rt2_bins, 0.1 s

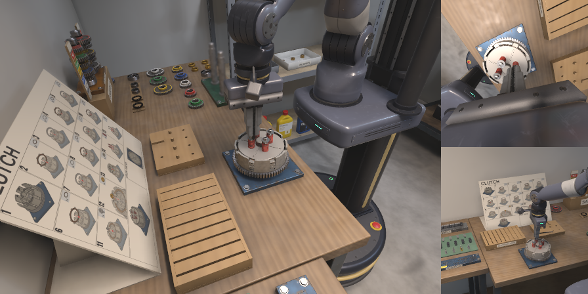R 440 188 1002, 1 0 -100, 99 -11 1, 4. Base. Camera 635 631 1344, -20 -75 -63, -95 31 -8

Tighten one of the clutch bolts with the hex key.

0 128 128 128 129 129 104 254 128 128 128
